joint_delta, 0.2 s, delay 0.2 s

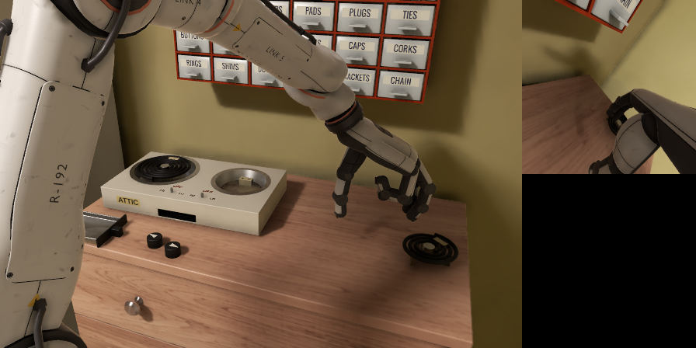R joints -6 18 100 -55 52 63, 697 -24 82, 0 1 -100, 70 -72 0, 110, tips 22 1 176, 34 132 178, 9 132 178, -14 57 94, -30 55 85. Torso joints 537. Base. Camera 7 -363 505, 66 61 -43, 68 -74 0

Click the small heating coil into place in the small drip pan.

R569565424477540522499t500500500i500500500m500500500l501500500
